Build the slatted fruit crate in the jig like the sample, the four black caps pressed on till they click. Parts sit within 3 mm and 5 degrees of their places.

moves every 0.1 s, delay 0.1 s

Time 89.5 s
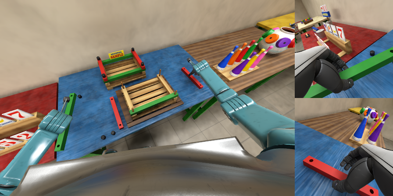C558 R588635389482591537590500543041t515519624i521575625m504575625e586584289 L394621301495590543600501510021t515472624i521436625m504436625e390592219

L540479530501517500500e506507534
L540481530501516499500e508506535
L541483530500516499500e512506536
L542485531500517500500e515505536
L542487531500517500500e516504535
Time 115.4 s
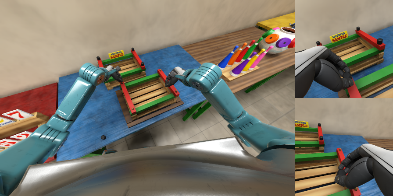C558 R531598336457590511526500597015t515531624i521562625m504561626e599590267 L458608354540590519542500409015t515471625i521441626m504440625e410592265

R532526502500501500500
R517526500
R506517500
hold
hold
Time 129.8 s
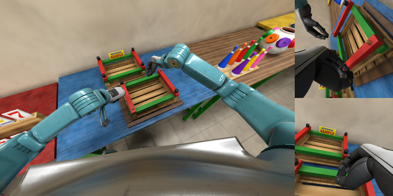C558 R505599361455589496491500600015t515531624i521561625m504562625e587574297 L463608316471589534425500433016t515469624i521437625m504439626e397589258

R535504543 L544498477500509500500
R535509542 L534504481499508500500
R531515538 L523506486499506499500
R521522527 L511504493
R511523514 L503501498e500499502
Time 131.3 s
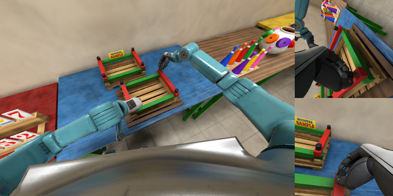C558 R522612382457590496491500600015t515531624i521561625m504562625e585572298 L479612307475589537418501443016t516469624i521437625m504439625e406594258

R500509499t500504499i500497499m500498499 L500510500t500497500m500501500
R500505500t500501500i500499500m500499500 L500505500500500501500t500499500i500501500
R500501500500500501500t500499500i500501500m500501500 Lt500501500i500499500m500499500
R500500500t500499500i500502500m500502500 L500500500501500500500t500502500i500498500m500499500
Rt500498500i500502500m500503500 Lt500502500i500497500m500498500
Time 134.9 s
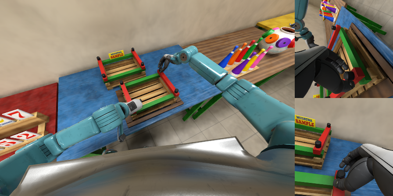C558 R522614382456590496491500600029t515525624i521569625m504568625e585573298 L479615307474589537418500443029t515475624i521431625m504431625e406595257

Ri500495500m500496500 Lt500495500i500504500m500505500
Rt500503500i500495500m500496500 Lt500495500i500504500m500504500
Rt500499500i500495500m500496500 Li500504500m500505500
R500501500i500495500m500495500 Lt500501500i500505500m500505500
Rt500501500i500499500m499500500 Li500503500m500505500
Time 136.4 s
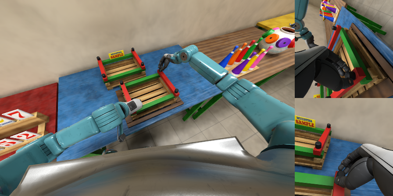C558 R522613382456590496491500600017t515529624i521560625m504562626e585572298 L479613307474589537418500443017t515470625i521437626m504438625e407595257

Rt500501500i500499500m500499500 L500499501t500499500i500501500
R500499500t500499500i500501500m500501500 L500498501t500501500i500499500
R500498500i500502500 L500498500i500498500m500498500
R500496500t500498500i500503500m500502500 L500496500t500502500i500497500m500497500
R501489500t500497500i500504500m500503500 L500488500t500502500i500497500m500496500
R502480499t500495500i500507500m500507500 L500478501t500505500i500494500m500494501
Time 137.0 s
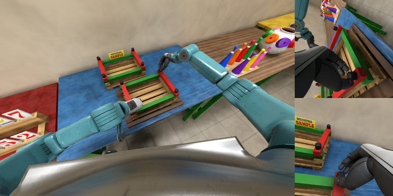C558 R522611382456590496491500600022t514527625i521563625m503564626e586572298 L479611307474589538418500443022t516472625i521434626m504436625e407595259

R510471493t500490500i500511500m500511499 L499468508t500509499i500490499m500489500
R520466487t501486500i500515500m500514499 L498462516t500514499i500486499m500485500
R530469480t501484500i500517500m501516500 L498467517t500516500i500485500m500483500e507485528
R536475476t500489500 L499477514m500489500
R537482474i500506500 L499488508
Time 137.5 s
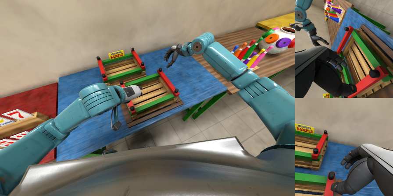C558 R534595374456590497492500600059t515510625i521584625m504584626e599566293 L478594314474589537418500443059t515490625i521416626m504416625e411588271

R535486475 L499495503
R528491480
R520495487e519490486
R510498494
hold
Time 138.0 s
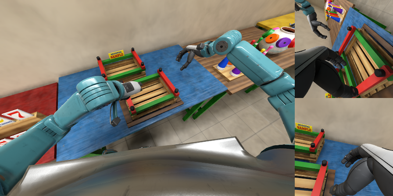C558 R547590365456590496492500600063t515508625i521585625m504586626e612562284 L478593314474589537418500443063t515492625i521415626m504414625e411588272

R500500500
hold
hold
hold
hold
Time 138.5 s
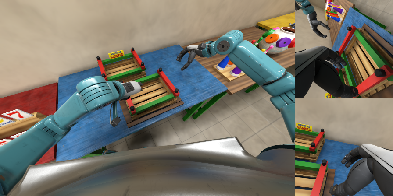C558 R547590365456590496491500600063t515508625i521585625m504586626e612562284 L478593314474589537418500443063t515492625i521415626m504414625e411588272

hold
hold
hold
hold
hold
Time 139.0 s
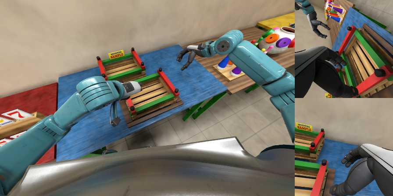C558 R547590365456590496491500600063t515508625i521585625m504586626e612562284 L478593314474589537418500443063t515492625i521415626m504414625e411588272

done
